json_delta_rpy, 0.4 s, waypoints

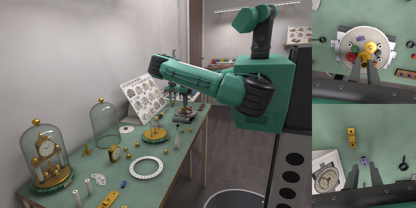R 613 -370 896, -1 11 -99, -99 -10 0, 25. L 451 -186 952, 0 0 -100, 2 -100 0, 15. Base. Camera 108 936 1383, 42 -84 -34, -90 -43 -7

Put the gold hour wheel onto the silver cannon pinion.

{"right": {"position": {"x": -0.4, "y": 0.6, "z": 0.0}, "rotation": {"roll": -0.3, "pitch": 0.0, "yaw": 0.6}}, "left": {"position": {"x": 0.0, "y": 0.0, "z": -4.0}, "grip": 0.00}, "base": {"forward": -0.7, "left": 0.0, "turn_left": 0.0}}
